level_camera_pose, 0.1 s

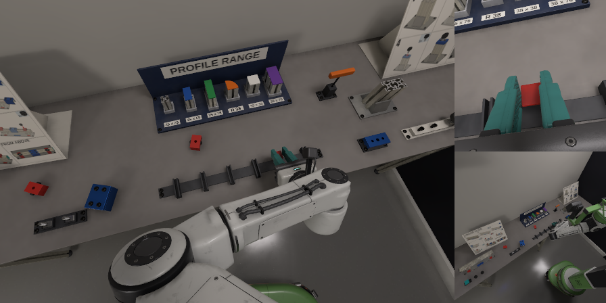R 157 579 218, -21 57 80, 97 0 25, 24. Base. Camera 653, 0 93 36, 100 0 0
R539645304479557580597500525024 B500500500

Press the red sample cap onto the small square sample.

R526642310480557580597500525013
